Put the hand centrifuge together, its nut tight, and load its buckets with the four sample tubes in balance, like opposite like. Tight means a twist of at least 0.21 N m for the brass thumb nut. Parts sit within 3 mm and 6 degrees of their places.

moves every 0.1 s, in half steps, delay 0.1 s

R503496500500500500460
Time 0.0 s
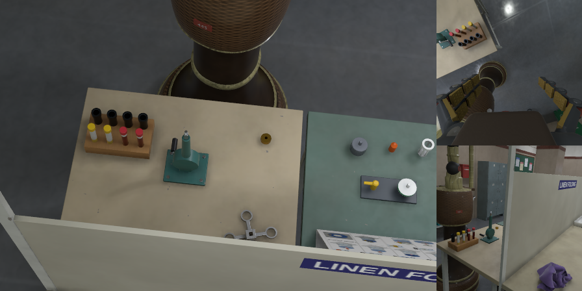C565 R408865547500600500411500546132e494746580

R513496491500500500460
R526498477500500500460
R546500458500496500500
R563504441500494500500
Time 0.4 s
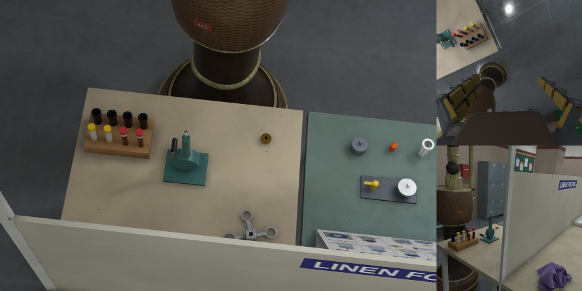C565 R411866543500600501411500546130e495746579

R574510428498492501460
R581516424498490501460
R581522421499488498460
R581526421499488498460
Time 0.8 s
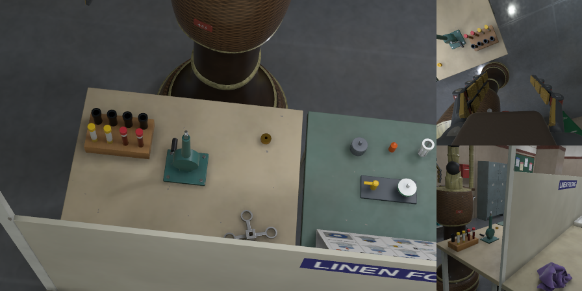C565 R426869528499600501408499540098e501745577

R578530420499490498460
R580532422499490498460
R578536423496490498500
R578538423496490498500
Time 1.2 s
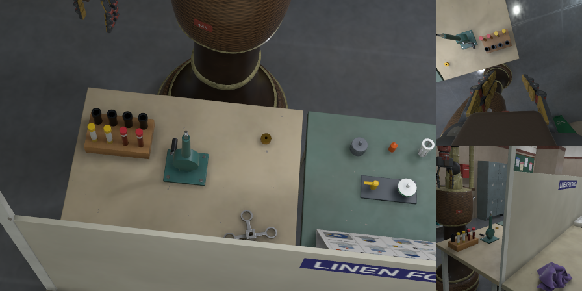C565 R442875511499600502406499533061e504746571

R576540424497488500500
R576542424499488498500
R575544425499490498500
R575546425496490498500
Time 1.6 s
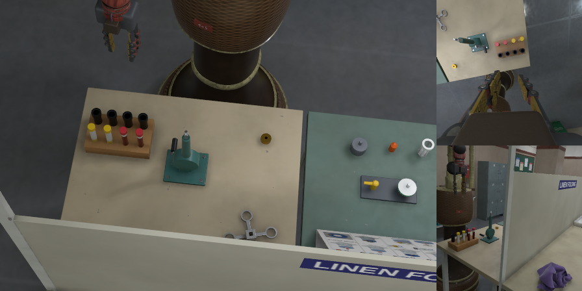C565 R458884495499600502403499525044e505749562

R575548425496490498500
R574548428497490500500
R573550429499488498500
R571550428499488498500
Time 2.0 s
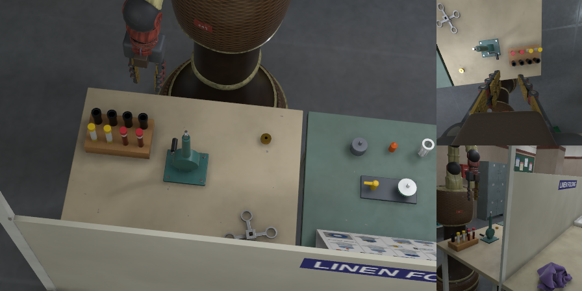C565 R475896477499600501401499517044e507755547

R571552428496490498500
R570554429496490498500
R568554430497490500500
R568556430499488498500
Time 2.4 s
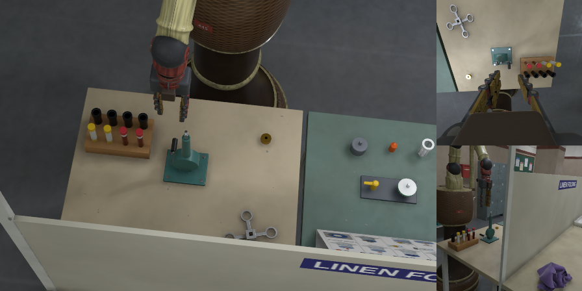C565 R488906463499600501401499511044e509761536

R568556430499488498500
R568558430496490498500
R568558430496490498500
R568560433497490500500
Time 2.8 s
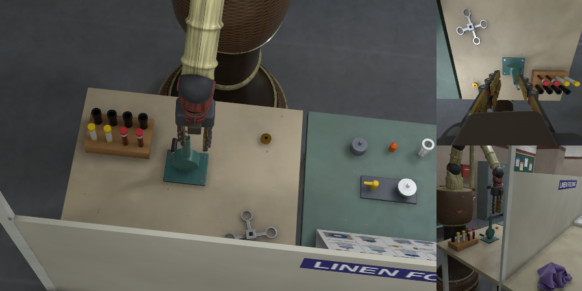C565 R505920446500600501400499502044e516775518

R567560431497488500500
R567562431497488500500
R565562432496490498500
R566564434497490500500
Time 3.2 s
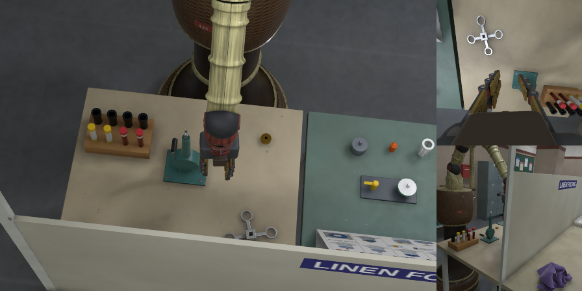C565 R519934432499600501400499494044e523789505

R563564434497490500500
R563564434497488500500
R563568436496490498500
R561568437496490498500
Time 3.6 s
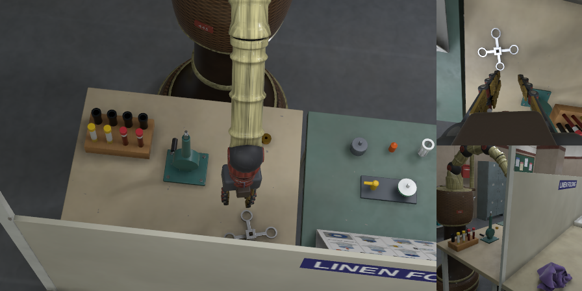C565 R531946419499600501401499488044e529801497

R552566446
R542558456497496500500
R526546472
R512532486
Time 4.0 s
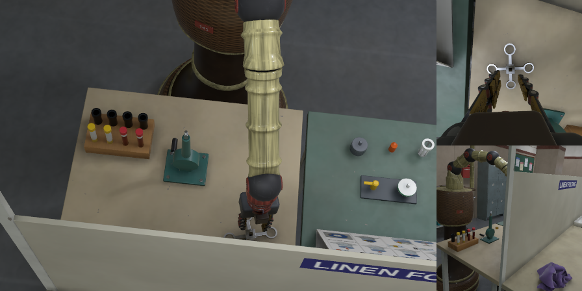C565 R541960408499600501401499484044e535819489

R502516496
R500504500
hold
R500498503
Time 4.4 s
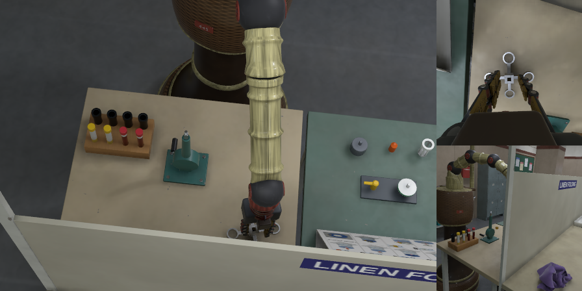C565 R543963407499600500401499484044e536825487

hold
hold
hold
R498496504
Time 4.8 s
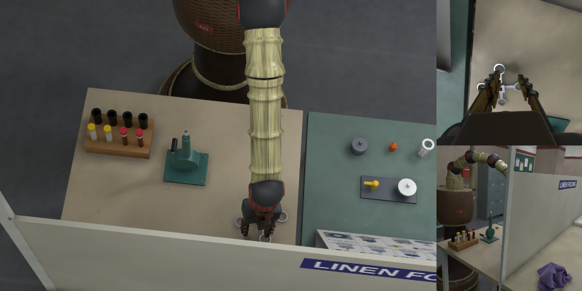C565 R543963407499600500401499484044e536825487

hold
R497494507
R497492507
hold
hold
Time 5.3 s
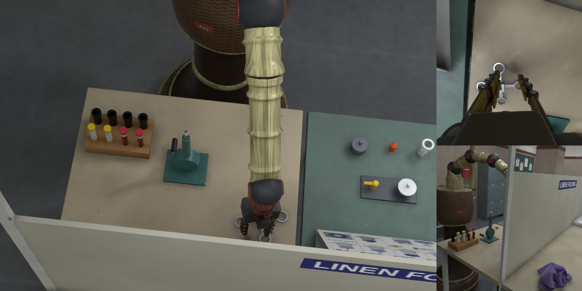C565 R542963407499600500401499484044e536824488

hold
R502480510
R508464521
R518460536499502498500
R524476552
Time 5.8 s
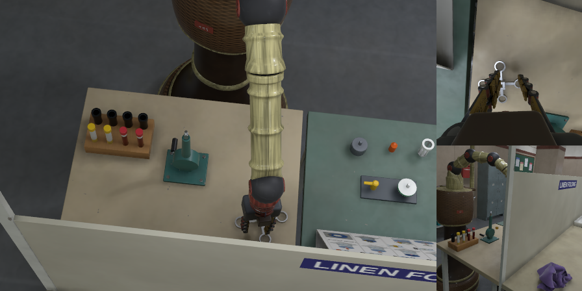C565 R543960408499600500401499484044e536820489

R522500548
R514518534
R507526520503502500500
R503522508
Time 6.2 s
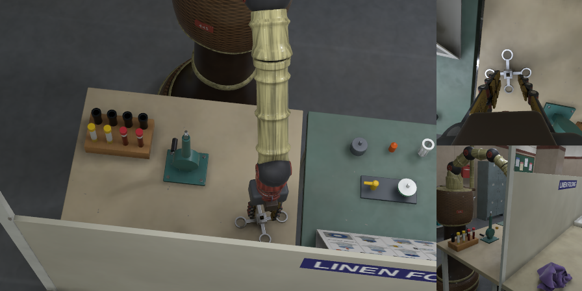C565 R547959417500600499401500484044e539815492

R501512504
hold
hold
hold
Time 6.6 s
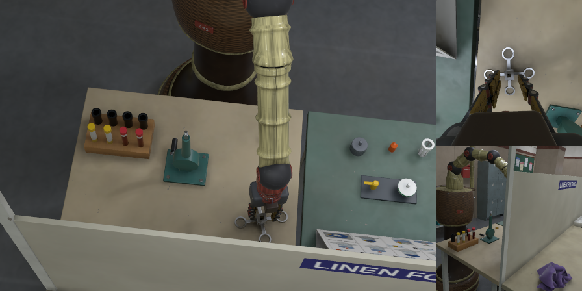C565 R548963418500600501401500485044e539817491

hold
hold
hold
hold
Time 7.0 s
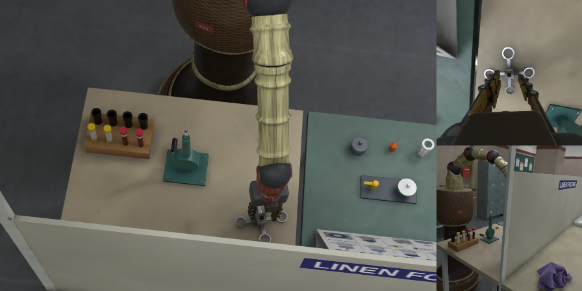C565 R548963418500600500401500485044e539817491

hold
R500496503
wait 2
R500510500
R500524500
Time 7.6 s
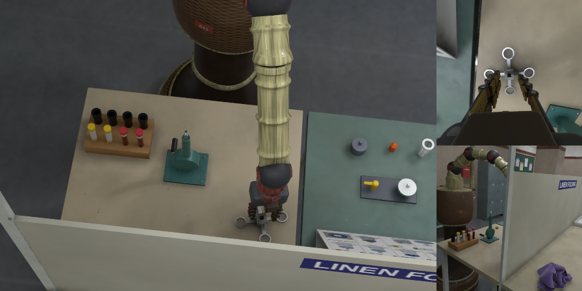C565 R548963418500600500401500485044e539817491

R500530503
R500524503
R500510503
hold
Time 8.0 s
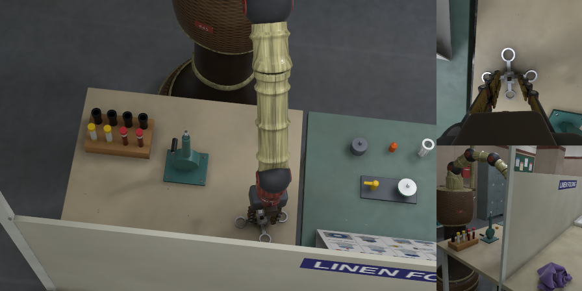C565 R548969418500600501401500485044e539822490

hold
R500496503499500498472
hold
hold
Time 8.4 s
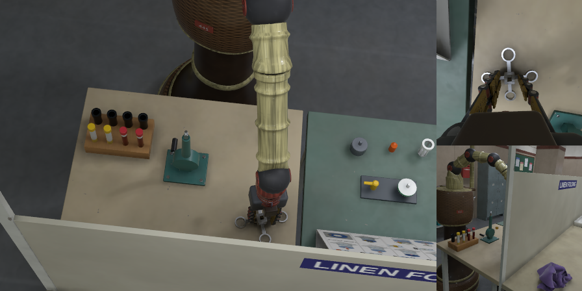C565 R548969418500600500401500485044e539823490

hold
hold
hold
hold
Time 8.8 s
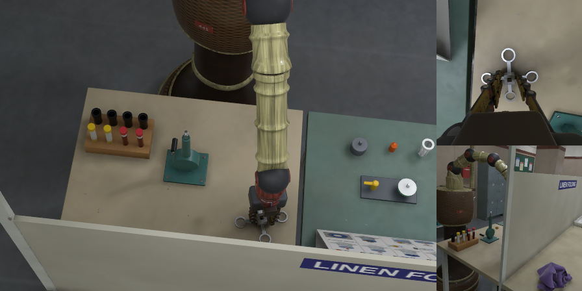C565 R548970418500600500401500485033e539823490

hold
hold
hold
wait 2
R500476503
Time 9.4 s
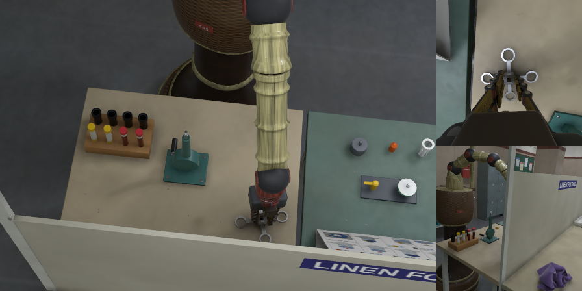C565 R548970418500600500401500485025e539823490

R496454505
R490428510500502500500
R479414519501506502500
R470402526500510500500
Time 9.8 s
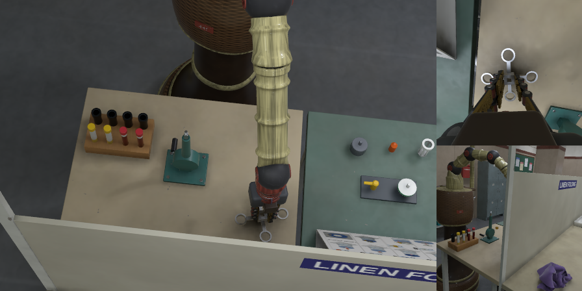C565 R547962418500600500401500486025e539816492

R460400533500510500500
R450404540503510500500
R445408544503510500500
R443410547503510500500
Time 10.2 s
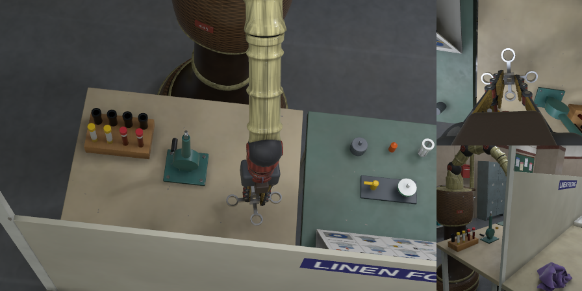C565 R540943424500600499400500492025e534798499

R440412550503510500500
R436416552503510500500
R434420552501510502500
R432422553501510502500
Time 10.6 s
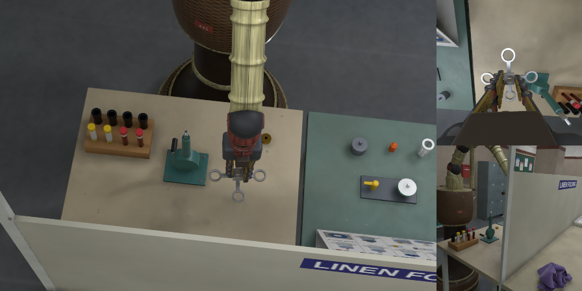C565 R528925434500600499400500499025e527782510

R431424556503512500500
R430430557503512500500
R431438556501510502500
R441452549501506502500
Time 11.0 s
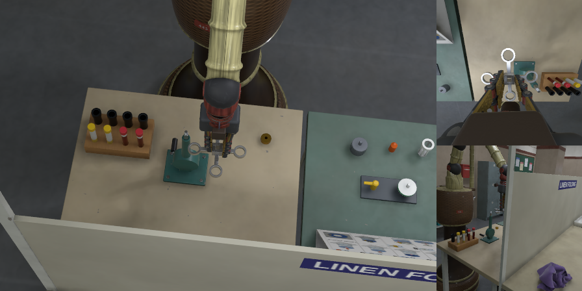C565 R514911445500600499400500507025e521769523

R452468539503504500500
R467488526
R482504515
R493512507
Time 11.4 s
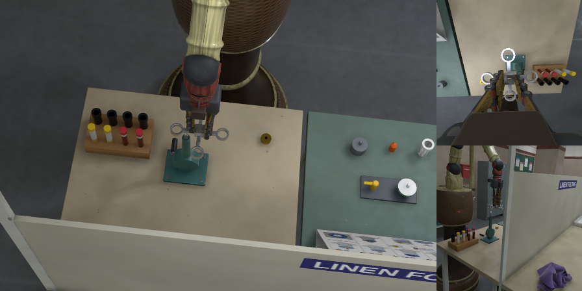C565 R503904453500600500401500511025e516764529

R498510504
R500504503
R499500506
hold
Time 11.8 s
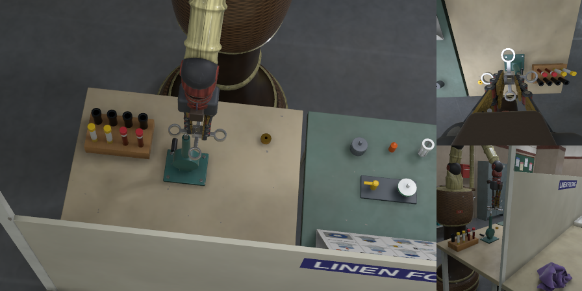C565 R503907453500600501401500511025e516765529

hold
R498496501
hold
hold
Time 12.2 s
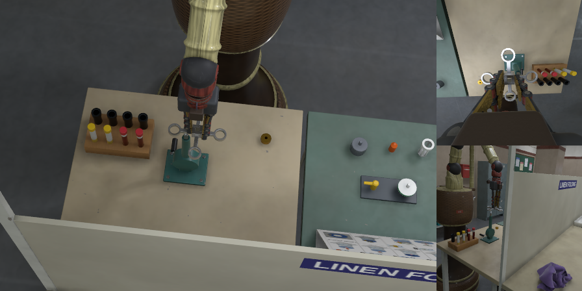C565 R503907453500600500401500511025e516765529

hold
R496496505
R493496507
R490496507
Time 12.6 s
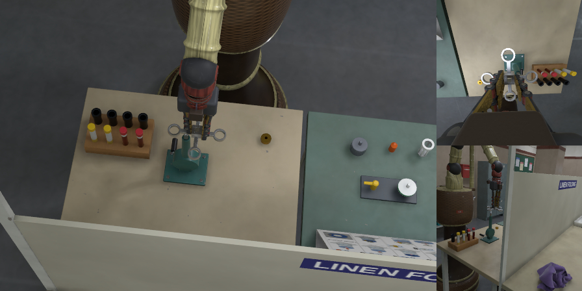C565 R502907454500600501401500510025e516765529

R489496508
R489496508
R489498508497500500500
R487498506
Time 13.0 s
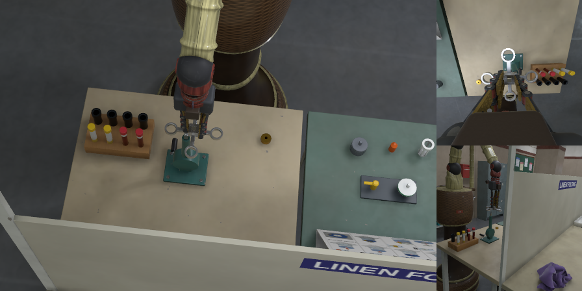C565 R500907454500600500401500511025e515765529

R489498508
R489498508
R489500508
R490500507
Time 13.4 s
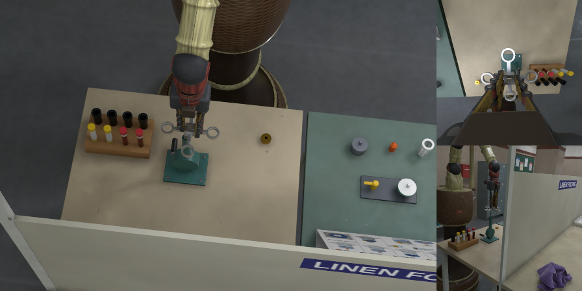C565 R498908455500600499401500510025e514765530

R490500507
R490502507
R490504507
R495506506
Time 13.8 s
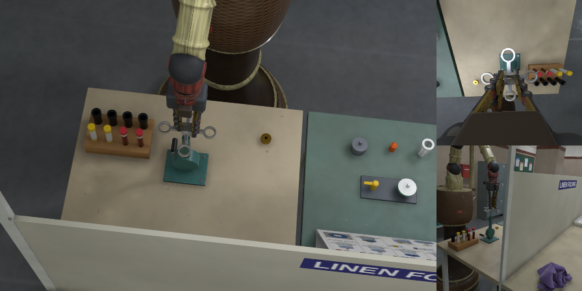C565 R496909456500600499401500511025e513765530

R498508504
R500508503
R500508503
R500506503
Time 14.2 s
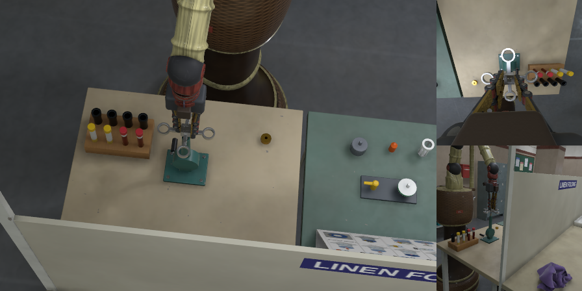C565 R496911456500600500401500510025e512766529

R500508503
R498506501
R498506504
R498506504
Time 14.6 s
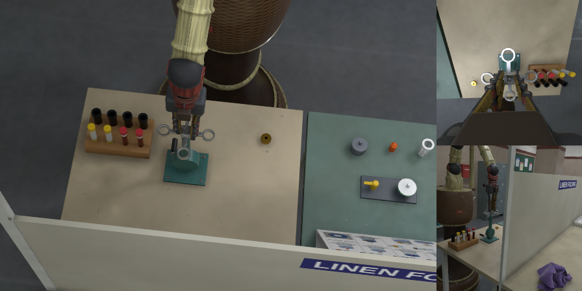C565 R496913456500600500401500510025e512767528

R500508503
R500508503
R500508503
R498510501
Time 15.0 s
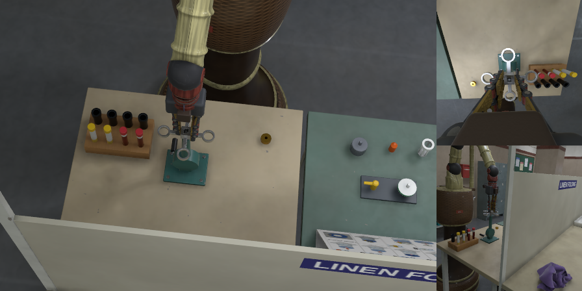C565 R496916456500600500401500510025e512768526

R498508501
R498508501
R500508500
R500506500
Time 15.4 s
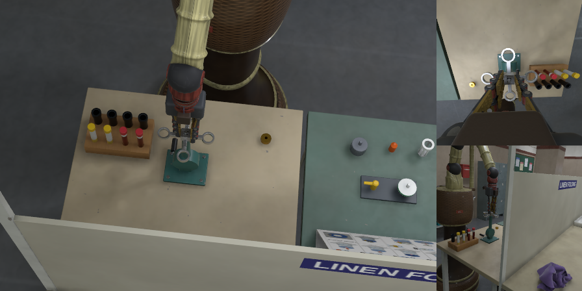C565 R495918456500600500401500510025e511770525

R498506501
R498504501
R498502501
R498496501
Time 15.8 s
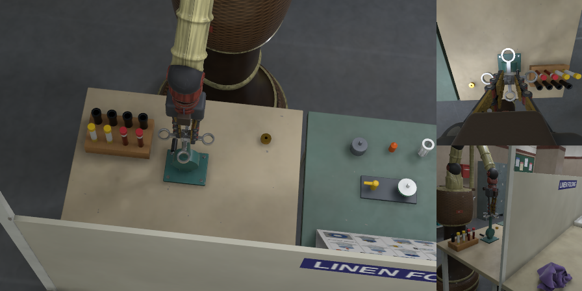C565 R496920456500600500401500510025e511771524

hold
hold
hold
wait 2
R498496501499500498512
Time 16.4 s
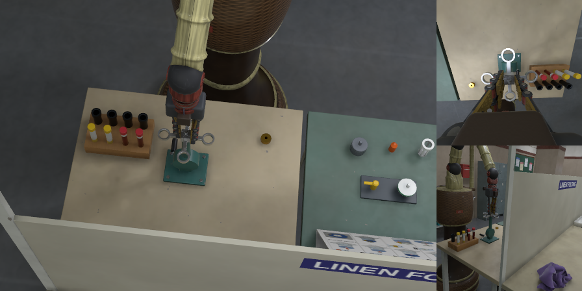C565 R496920456500600500401500511025e511771524

hold
hold
hold
hold
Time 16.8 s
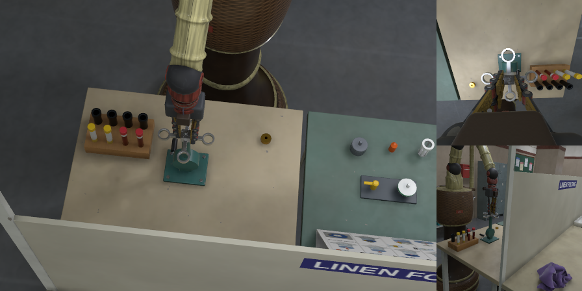C565 R495919456501600500401501511027e511771524

hold
hold
hold
R500486503
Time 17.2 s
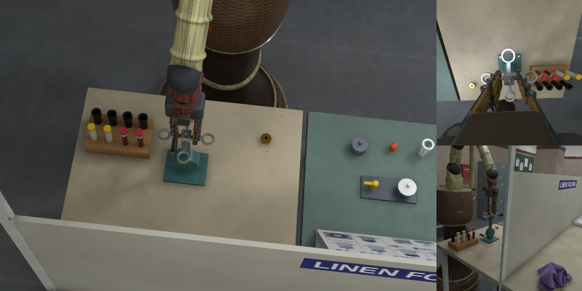C565 R495919456501600499401501511038e511771524

R500468503
R505452504498500501508
R514444510
R530454518
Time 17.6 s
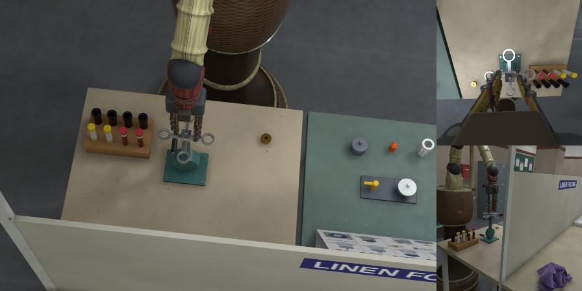C565 R497912457500600499401500511038e513766529

R548472523
R567500529
R582524533502500499500
R588542538
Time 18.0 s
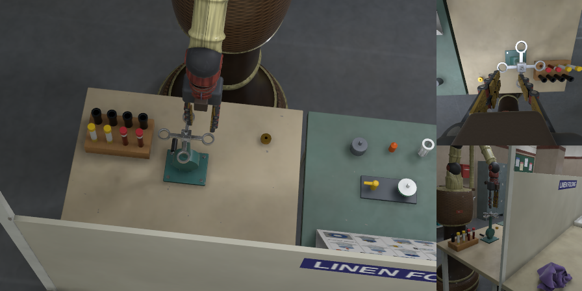C565 R508910461500600499401500510046e517763533

R589554540
R584560539
R580566537
R577572536
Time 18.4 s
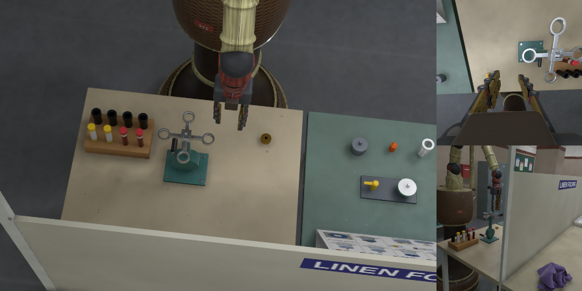C565 R526922468500600499401500511046e525766530

R575576533
R571578531500500500500
R567582529
R560586529
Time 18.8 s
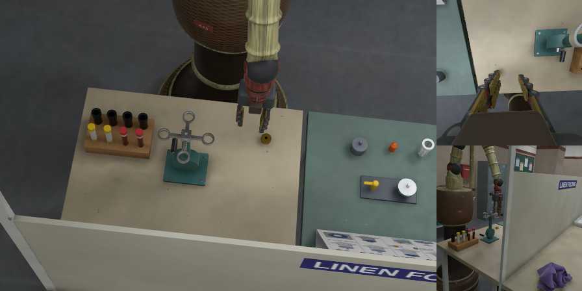C565 R541938474499600500401499511046e535774524

R553590526
R541586520
R528576515
R516556508
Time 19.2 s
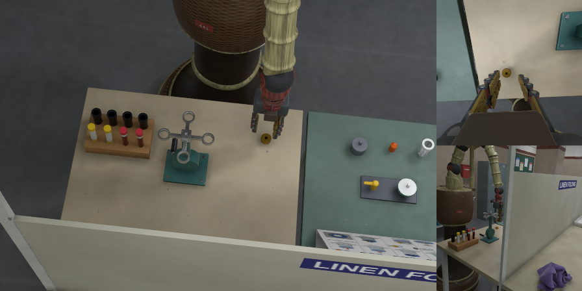C565 R552959479499600500401499510046e545791514

R506536505
R500520503
R498508504
hold
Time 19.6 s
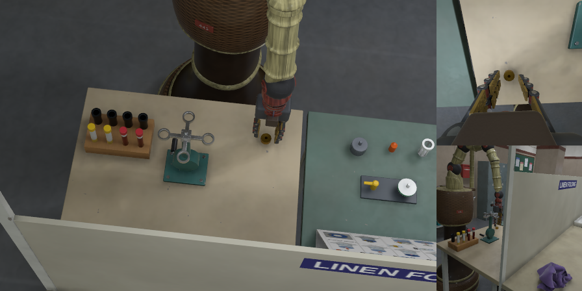C565 R553965479499600500401499511046e546795512

hold
hold
R500512503500502500500
R500528503
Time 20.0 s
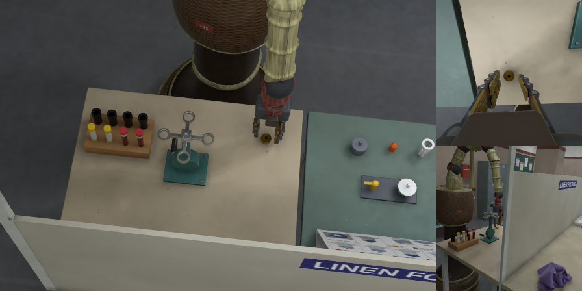C565 R553965479500600500401500511046e546795511

R501534504
R501526502
R500512503
R498502504
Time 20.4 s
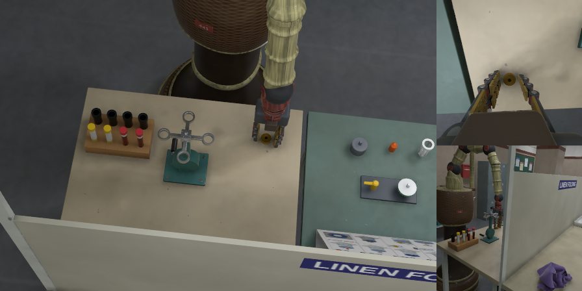C565 R553972479499600500401499511046e547802508

hold
R500496503500500500472
hold
hold
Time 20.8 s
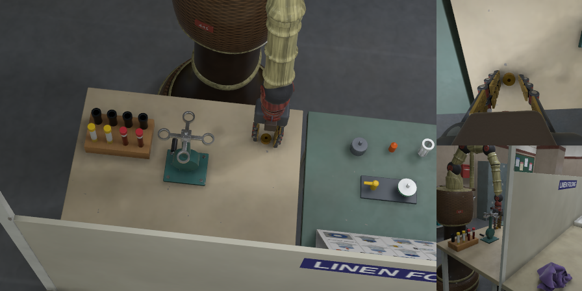C565 R553972480499600500401499511045e547802508

hold
hold
hold
hold
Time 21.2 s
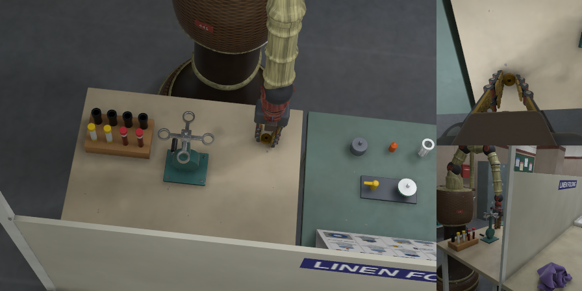C565 R553972480499600500401499511028e547802508

hold
hold
hold
R498478501
R497458502500496500500
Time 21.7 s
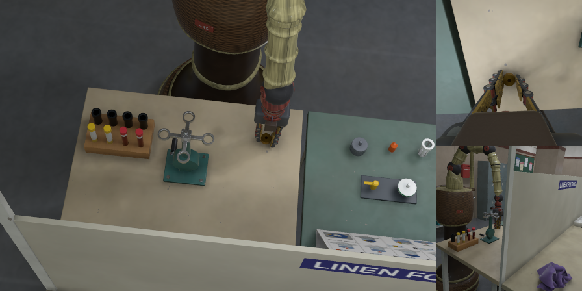C565 R553972480499600500401499511028e547802508

R493436500500484500500
R487426499500472500500
R481420494500466500500
R473422492500464500500
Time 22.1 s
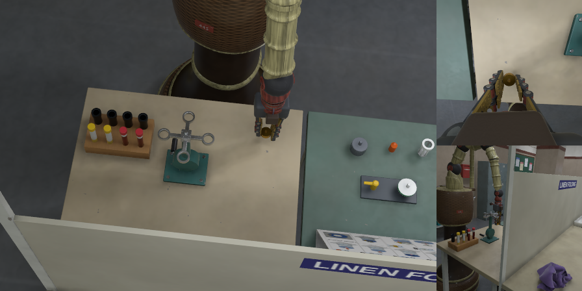C565 R551957479500600499400500494028e543789515

R468426489500464500500
R462428488501462502500
R458432486501462502500
R454434483501464502500
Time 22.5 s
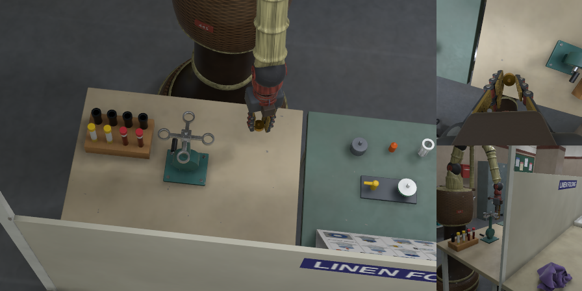C565 R543942476500600499405500468028e537778521

R451436483501464502500
R449438482500462500500
R447440481500462500500
R446444482501464502500
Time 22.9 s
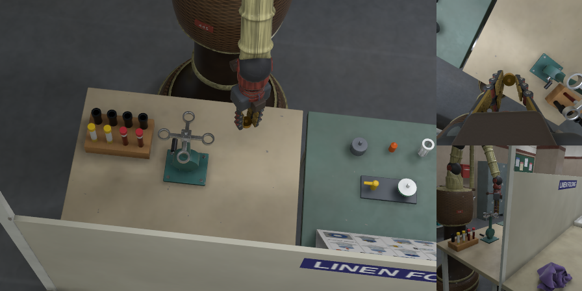C565 R533930472501600500417500443028e530771526

R443444479500464503500
R441448478498464501500
R439448477500462500500
R439450479501462502500
